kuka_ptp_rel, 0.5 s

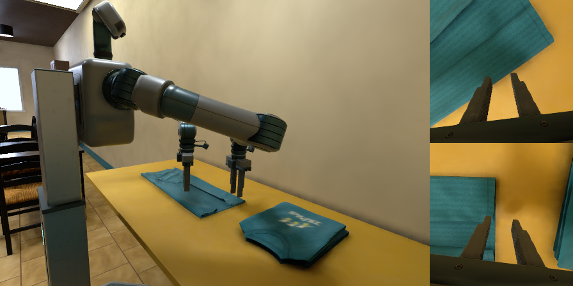R joints 67 52 -88 113 -109 80 70, 523 -278 878, 0 0 -100, -13 -99 0, 39. L joints 79 -4 -107 113 -107 80 91, 354 -123 895, 0 1 -100, -49 -87 -1, 36. Torso joints 801. Base. Camera -206 -978 1293, 63 75 -18, 77 -64 3

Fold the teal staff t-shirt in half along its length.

R: PTP_REL {A1 -0.42, A2 -0.11, A3 1.00, A4 -0.83, A5 -0.10, A6 0.53, A7 7.48}
L: PTP_REL {A1 -2.46, A2 -7.99, A3 0.05, A4 -7.55, A5 0.39, A6 0.75, A7 7.17}
L: GRIP(39.0)
SET_torso({t1 -1.2})
